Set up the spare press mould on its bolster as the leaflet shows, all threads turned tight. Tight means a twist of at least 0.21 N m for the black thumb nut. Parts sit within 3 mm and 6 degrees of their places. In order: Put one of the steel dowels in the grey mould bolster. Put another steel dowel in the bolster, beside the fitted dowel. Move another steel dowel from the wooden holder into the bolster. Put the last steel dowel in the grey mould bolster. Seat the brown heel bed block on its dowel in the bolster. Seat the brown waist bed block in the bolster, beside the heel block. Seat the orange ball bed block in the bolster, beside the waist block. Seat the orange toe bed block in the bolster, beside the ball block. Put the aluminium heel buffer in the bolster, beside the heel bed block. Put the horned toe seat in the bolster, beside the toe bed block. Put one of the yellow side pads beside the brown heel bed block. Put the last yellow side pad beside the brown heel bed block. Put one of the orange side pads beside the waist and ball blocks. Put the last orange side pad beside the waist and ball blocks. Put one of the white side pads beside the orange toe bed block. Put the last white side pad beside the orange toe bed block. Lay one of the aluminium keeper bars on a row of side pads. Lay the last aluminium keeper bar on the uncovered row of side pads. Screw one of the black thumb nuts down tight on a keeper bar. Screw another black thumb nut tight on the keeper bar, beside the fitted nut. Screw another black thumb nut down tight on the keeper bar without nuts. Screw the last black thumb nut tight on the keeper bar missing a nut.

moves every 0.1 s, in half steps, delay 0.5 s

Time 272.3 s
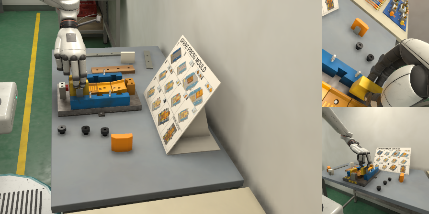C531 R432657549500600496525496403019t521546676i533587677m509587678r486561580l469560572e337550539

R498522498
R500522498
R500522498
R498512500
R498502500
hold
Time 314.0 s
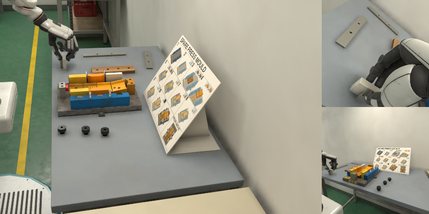C531 R397672638503600500597497524013t521549677i534584678m509584678r486557594l470555584e339550544

R500494498i498489496r500500496l501501496
R500476498m500489495r500500496l501501496
R502450498r500501496
R504418498r500501496l500501497
R508396493500496500500r500501496l500501497
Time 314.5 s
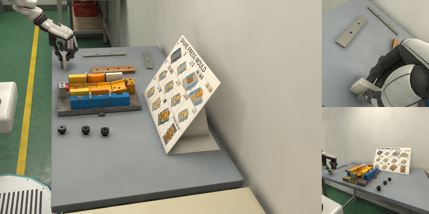C531 R397672638503600500597497524011t520550677i533581678m508582677r486557590l470556581e339550544

R526396470500484500500
R545412447498472502500r499501497l500501497
R554444439498470502500
R550476445500472500500r499502498l500501498
R547496447500472500500
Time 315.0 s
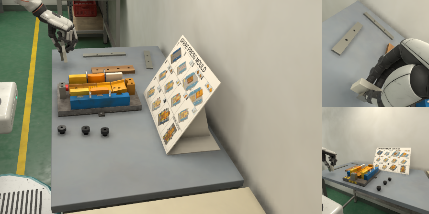C531 R397656638503600501597497525010t521551677i533581677m509582677r486558584l470558575e336550535

R545498447500474500500
R545496449500476500500
R541496453498476498500
R539500454498478498500
R539500454498480498500
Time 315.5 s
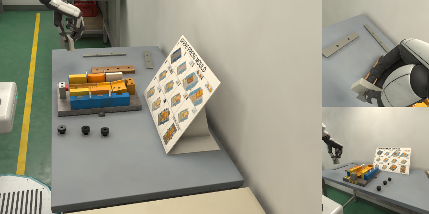C531 R408643625502600500588498548010t521551677i533581677m509582677r486560580l469559572e327552522

R541500453498478500500
R541500453498476500500
R541498453500476500500
R541500451498476500500
R545500447498472500500
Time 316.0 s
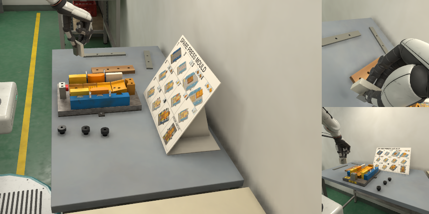C531 R421643611501600500573499569010t521551677i533581677m509582677r486560580l469559572e320552526

R554500437498466502500
R561500430498462502500
R569502422496458502500
R578502411496452502500
R584502403496448502500
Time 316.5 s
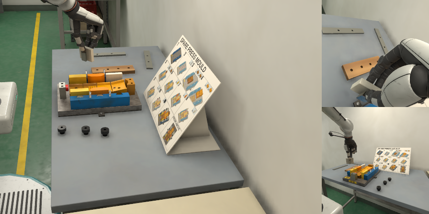C531 R432643598501600500554499584010t521551677i533581677m509582677r486560580l469559572e325550534

R587504399496446502500
R582514405496448502500
R571530416494454502500
R552544439494466502500
R524550469496484502500
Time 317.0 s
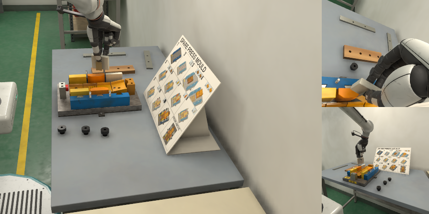C531 R452643576502600500514500599010t521551677i533581677m509582677r486560580l469559572e353551539

R504540492
R498518500
hold
hold
hold
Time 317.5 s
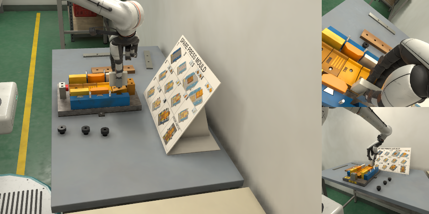C531 R469650558502600499479501598010t521551677i533581677m509582677r486560580l469559572e379560535

hold
R496498500500498500500
hold
hold
R498500502496500500500
R498500502492500499500
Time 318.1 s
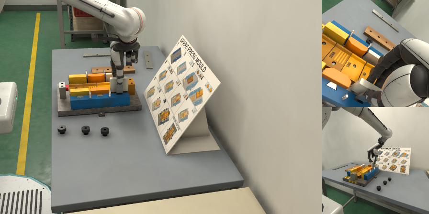C531 R469654557502600498478502598010t521551677i533581677m509582677r486560580l469559572e382562535

R496500500
R496500500
R498506498
R498510500
hold
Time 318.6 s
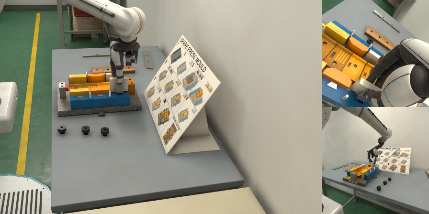C531 R469654557502600497478504597010t521551677i533581677m509582677r486560580l469559572e382562535

R498500500
hold
Rt505526491i499491497r500501499
R498500498
R498508498
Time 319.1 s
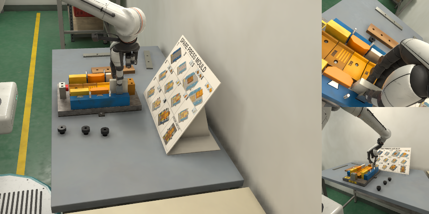C531 R469656557502600494477506597010t521551677i533581677m509582677r486560580l469559572e382562536

R498518498
R498524498
R498524498
R498522498
R498520500
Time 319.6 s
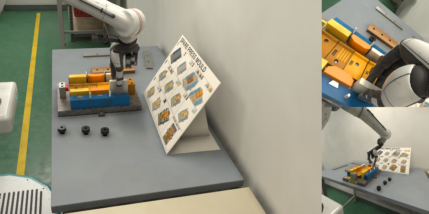C531 R469656557502600494477506597010t522551677i534582678m509582677r486561579l469559572e382562536

R498512500
hold
hold
hold
Rt502513496i499495499m499494498
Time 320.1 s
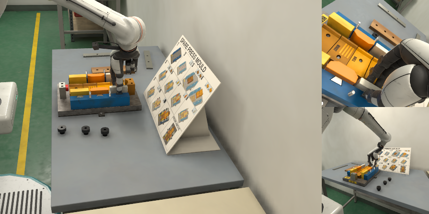C531 R469663557502600495477506597009t522551677i534582678m509582677r486561579l469559572e384563535

Rt501500500i500499500m500499500
Rt500499500i500501500m500501500
Rt500499500i500502500m500501500
Rt500498500i500502500m500502500
Rt500497500i500502500m500502500
Rt500493500i500505500m500505500r500498505l501498505
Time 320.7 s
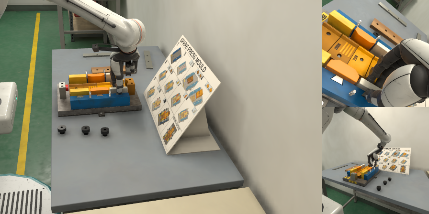C531 R469664557502600495477506597011t522551677i534582678m509583678r486561579l469559572e384563535

Rt500493500i500504500m500504500l500498504
Rt500497500m500502500r500496506l501498508
Rr500498507l500499505
R498492500t500501500r500499506
R498478500r500501505l501500502
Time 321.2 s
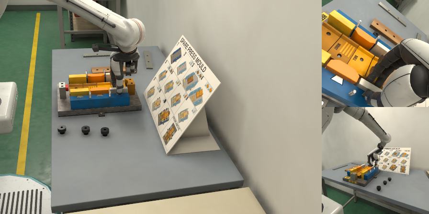C531 R469664557502600494477506597017t521548677i534586678m509586678r486561580l469559572e384563535

R498468500r500500503l501500502
R498464498r500500502l501500502
R498472498l500500502
Rr500500501
Rl500499502
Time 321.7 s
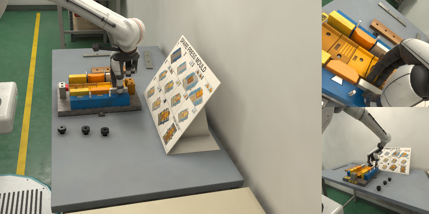C531 R469663557502600495477506597025t521543677i534589678m509589678r486557591l469556581e384563535

hold
R498498500
Rt500499500i500503501m499499499l501500500
Rt499487503i498518504m498489492
Rt500466503i496537503m498474467
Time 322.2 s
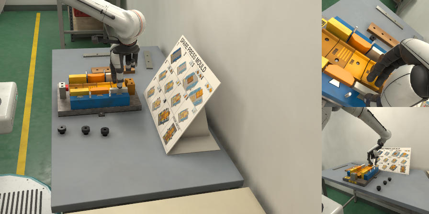C531 R469657557502600494477506597025t521543677i534589678m509589678r486557594l469556584e382562536

Rt501456500i492547498m500476446
Rt501457496i494537495m501487448
Ri492520495m501499467
Rm501501485
hold
hold
